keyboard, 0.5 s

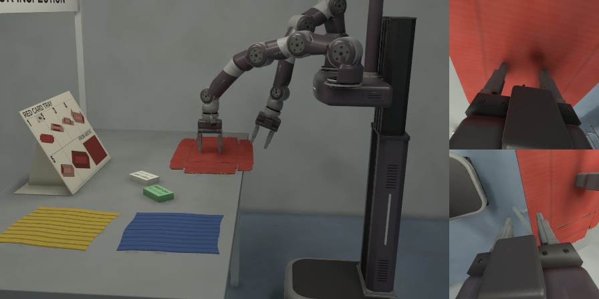R 149 543 2127, -34 94 3, -94 -34 6, 50. L -53 565 2097, 0 100 0, 100 0 -3, 70. Base. Camera 580, 0 26 97, 100 -1 0

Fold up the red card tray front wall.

L> d28 s4 e1
